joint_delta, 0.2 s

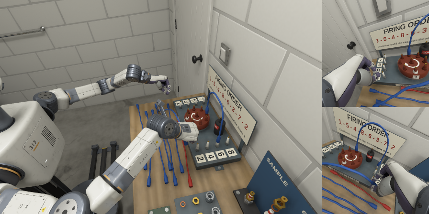R joints 97 21 -87 66 80 -59 49, 725 -31 992, -2 30 -95, 99 11 1, 4, tips 14 31 125, 16 54 126, 6 46 62, -10 43 55, -22 42 51. L joints 66 43 -42 98 34 -85 68, 689 276 1004, 35 -19 -92, -84 -50 -22, 0, tips 9 -42 124, 21 -44 121, 6 -44 68, -10 -42 60, -22 -40 55. Torso joints 582. Base. Camera 630 -478 1580, 1 74 -67, 99 -10 -10

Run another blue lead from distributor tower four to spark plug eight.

R517526473596446464595496t503517495i503483493m500499500r500500500l500500501 L507526490508516485443510t502516502i499478503m500500505r500500502l500500503 B500500500
